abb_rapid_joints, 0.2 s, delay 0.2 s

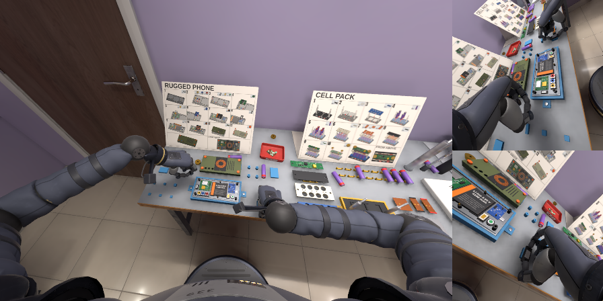R joints 35 44 -80 135 4 -96 89, 361 -129 787, 0 0 -100, 99 -12 0, 20, tips 17 22 107, 17 70 108, 7 44 67, -10 41 60, -21 40 54. L joints 43 55 -58 114 76 -57 -19, 452 155 842, 0 -1 -100, -39 92 0, 0, tips 17 -39 106, 19 -51 108, 6 -43 68, -10 -41 60, -21 -40 55. Torso joints 671. Base. Head 0 50. Camera 127 0 1379, 65 0 -76, 0 -100 0
T_ROB_R: MoveAbsJ [35.0,43.8,-80.5,135.2,4.0,-95.8,88.9], vmax, fine, tool0;
T_ROB_R: g_MoveTo 20.1;
T_ROB_R: Set_thumb [16.7,21.8,106.9];
T_ROB_R: Set_index [17.0,70.0,107.8];
T_ROB_R: Set_middle [6.6,43.7,67.1];
T_ROB_R: Set_ring [-9.7,40.7,59.6];
T_ROB_R: Set_little [-21.0,40.3,53.8];
T_ROB_L: MoveAbsJ [43.3,55.3,-57.5,114.1,76.1,-57.1,-19.5], vmax, fine, tool0;
T_ROB_L: g_MoveTo 0.0;
T_ROB_L: Set_thumb [17.3,-39.3,105.9];
T_ROB_L: Set_index [19.2,-51.1,107.7];
T_ROB_L: Set_middle [6.1,-43.4,68.4];
T_ROB_L: Set_ring [-9.9,-40.9,60.4];
T_ROB_L: Set_little [-21.1,-39.9,54.7];
Set_torso [671.3];
Set_base [0.0,0.0,0.0];
Set_head [0.1,49.7];

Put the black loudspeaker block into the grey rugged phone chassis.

T_ROB_R: MoveAbsJ [37.0,42.4,-78.0,137.3,7.5,-99.7,87.5], vmax, fine, tool0;
T_ROB_R: g_MoveTo 4.7;
T_ROB_R: Set_thumb [16.7,27.8,104.9];
T_ROB_R: Set_index [18.1,62.0,105.8];
T_ROB_R: Set_middle [6.6,44.7,63.3];
T_ROB_R: Set_ring [-9.7,41.7,56.6];
T_ROB_R: Set_little [-21.5,41.5,50.7];
T_ROB_L: MoveAbsJ [43.3,55.3,-57.5,114.1,76.2,-57.1,-19.6], vmax, fine, tool0;
T_ROB_L: Set_thumb [17.6,-40.6,105.2];
T_ROB_L: Set_index [19.2,-49.9,106.9];
T_ROB_L: Set_middle [6.0,-43.4,68.4];
T_ROB_L: Set_ring [-10.0,-41.0,60.3];
T_ROB_L: Set_little [-21.1,-40.0,54.9];
Set_head [0.1,49.6];
